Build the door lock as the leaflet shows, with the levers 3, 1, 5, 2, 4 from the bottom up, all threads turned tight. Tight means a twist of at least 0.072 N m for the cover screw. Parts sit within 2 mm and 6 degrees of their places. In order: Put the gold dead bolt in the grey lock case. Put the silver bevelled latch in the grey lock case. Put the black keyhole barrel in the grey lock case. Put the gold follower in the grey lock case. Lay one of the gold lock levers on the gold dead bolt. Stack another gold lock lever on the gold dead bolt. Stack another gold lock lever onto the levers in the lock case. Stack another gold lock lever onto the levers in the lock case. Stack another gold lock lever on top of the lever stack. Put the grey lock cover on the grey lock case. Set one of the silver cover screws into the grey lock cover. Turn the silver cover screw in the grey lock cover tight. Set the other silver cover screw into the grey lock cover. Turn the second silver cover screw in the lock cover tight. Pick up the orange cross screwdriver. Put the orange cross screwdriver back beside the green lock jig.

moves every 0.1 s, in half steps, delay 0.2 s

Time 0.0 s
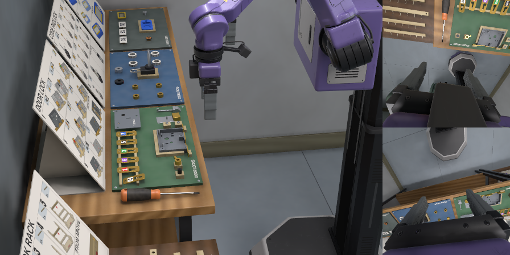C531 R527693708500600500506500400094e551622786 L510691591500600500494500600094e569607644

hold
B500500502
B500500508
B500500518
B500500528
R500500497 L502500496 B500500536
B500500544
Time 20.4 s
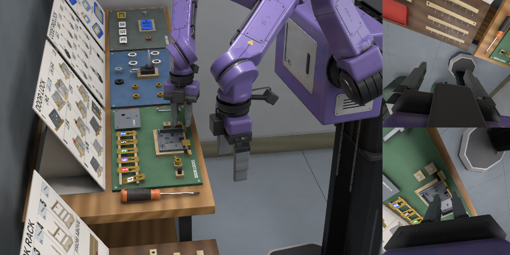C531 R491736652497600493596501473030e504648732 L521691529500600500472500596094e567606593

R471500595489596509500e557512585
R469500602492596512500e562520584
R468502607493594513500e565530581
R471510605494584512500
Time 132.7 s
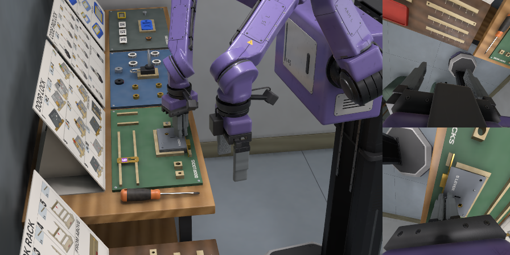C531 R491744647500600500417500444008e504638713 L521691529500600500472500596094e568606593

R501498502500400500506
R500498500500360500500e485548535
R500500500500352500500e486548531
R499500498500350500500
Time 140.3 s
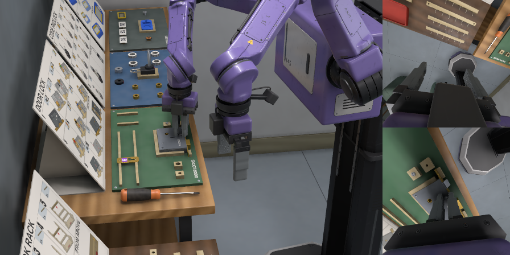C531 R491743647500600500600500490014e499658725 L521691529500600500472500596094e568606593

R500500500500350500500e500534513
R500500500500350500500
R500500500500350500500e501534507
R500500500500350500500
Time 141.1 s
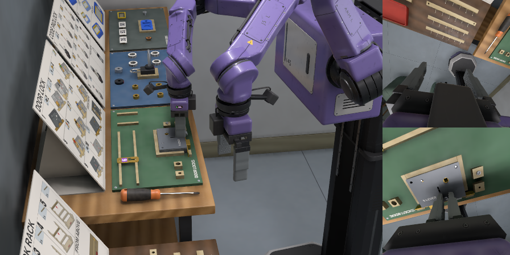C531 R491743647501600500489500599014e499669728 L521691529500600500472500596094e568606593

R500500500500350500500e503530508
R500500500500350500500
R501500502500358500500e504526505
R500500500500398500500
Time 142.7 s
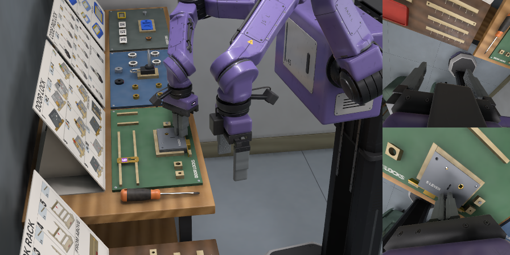C531 R491743647500600500429500570007e500673729 L521691529500600500472500596094e568606593

R498500501500650500500e498474491
R498500501500650500500
R498500501500650500500e498472488
R498500501500650500500e499470493
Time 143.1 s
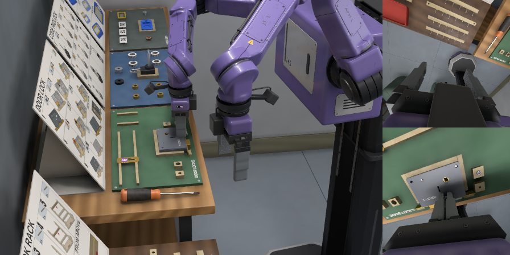C531 R491743647500600499510501599007e499668728 L522691529500600500472500596094e568606593

R498500501500650500500
R500498503500652500500e501468492
R500498503500650500500
R500498503502650499500e502468486
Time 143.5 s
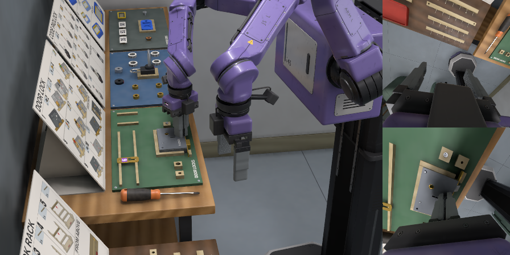C531 R491743647500600499584501555007e499663727 L521691529500600500472500596094e568606593

R500498503502650499500
R500498503502650499500e502466483
R501498504501650502500
R502498503501650502500e505464483
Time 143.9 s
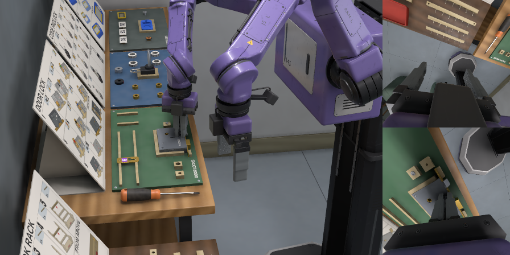C531 R491743647500600500595500469007e499657724 L521691529500600500472500596094e568607593

R502498503500650500500
R502498503500650500500e507464479
R501498502500650500500
R501498502502652499500e509458473
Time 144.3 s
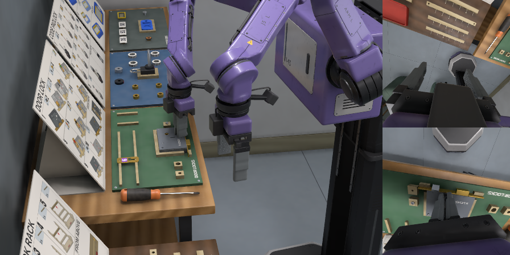C531 R490743647500600500536500407007e500651721 L521691529500600500472500596094e568606593

R501498502500652500500
R501498502500642500500e513458472
R501498502500602500500
hold
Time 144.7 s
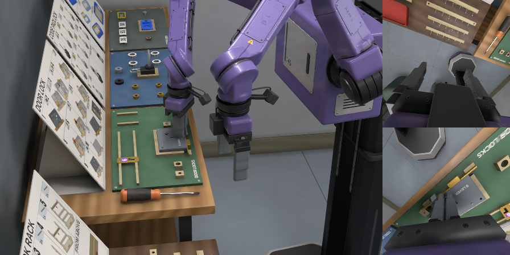C531 R491743647500600500449500414008e502643717 L521691529500600500472500596094e568606593

hold
hold
hold
R500498500500500500510
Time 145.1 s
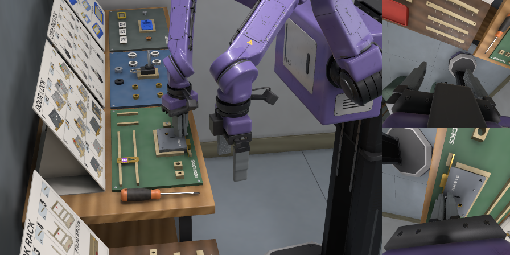C531 R491743647500600500417500444007e503639714 L521691529500600500472500596094e568606593

R500498500500500500509
hold
hold
hold
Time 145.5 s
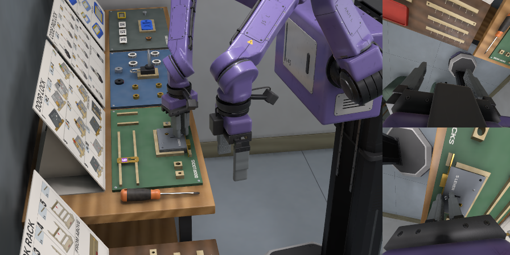C531 R491743647500600500417500444016e503639714 L521691529500600500472500596094e568606593

hold
R501482502
R500464503500496500500
R494456512500472500500e509492531
R489466522500442500500e505508545
R486480527500418500500e499524550
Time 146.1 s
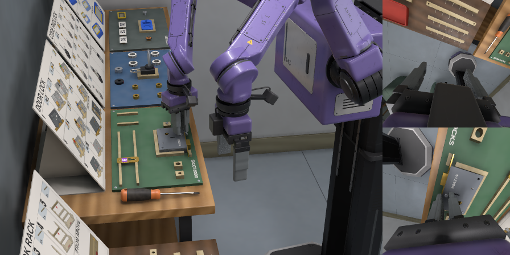C531 R490740647500600500418500443016e504638715 L521691529500600500472500596094e568606593

R484490528500408500522e498530545
R484496525500404500500e497532541
R486498524501404502500e497534538
R487498523501404502500e498532532
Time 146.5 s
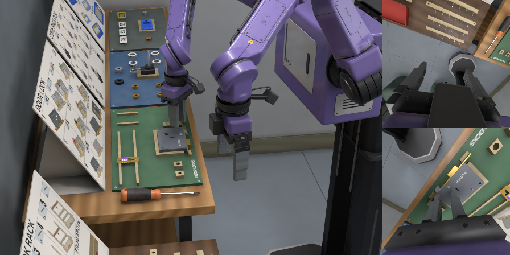C531 R488736651500600500452500412038e504640723 L521691529500600500472500596094e568606593

R489498522501404502500e499530531
R488500520500404500500e500530528
R488500520502404499500e501530530
R488500520502406499500e501530527
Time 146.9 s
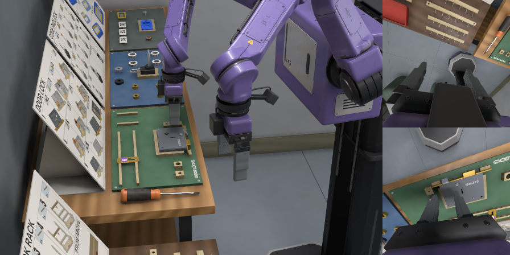C531 R486736655500600500508500400038e504646729 L521691529500600500472500596094e568606593

R488500520500406500500e503528526
R489500522500404500500e504528527
R489500522500404500500e504526525
R487502523500404500500e506526526
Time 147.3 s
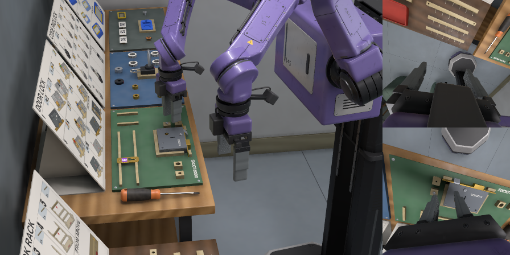C531 R484736659500600500560500420038e504651734 L521691529500600500472500596094e568607593

R486502524500404500500e507524525
R484504525500404500500e508526527
R486506527500408500500e509524524
R489512522500422500500e505522516
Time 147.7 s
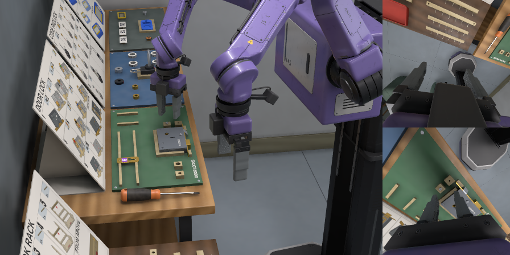C531 R482736663500600500594500465038e505655739 L521691529500600500472500596094e568606593

R492518516500442500500e502520509
R496518508501466502500e498518501
R498514504e500512503
R500508500e499504498
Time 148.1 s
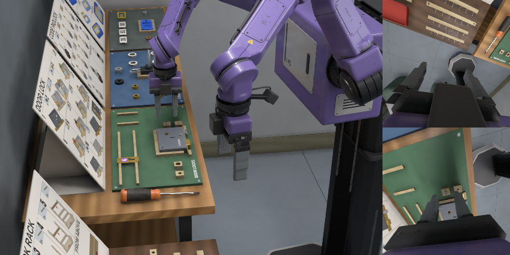C531 R480738666500600500600500509038e507659742 L521690529500600500472500596094e568606593

hold
R500502500
R500502500
hold
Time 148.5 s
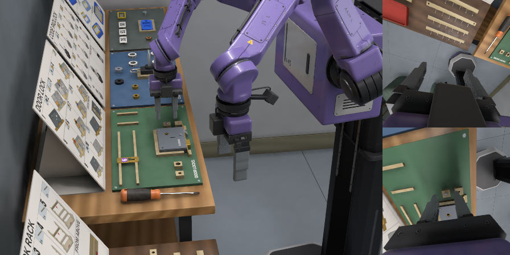C531 R480740666499600500599500513038e506661742 L521691529500600500472500596094e568606593

hold
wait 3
R502506499499500498480
R502512499
R502518499
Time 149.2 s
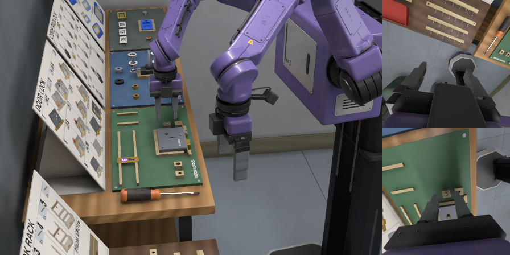C531 R480740666499600500599501512038e506661742 L521691529500600500472500596094e568606593

R500520500
R500520500
R500518500
R500512500
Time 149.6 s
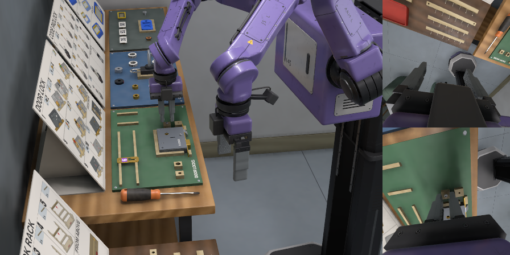C531 R480742666500600500599500512018e506662742 L521691529500600500472500596094e568606593

R500508500
hold
hold
hold
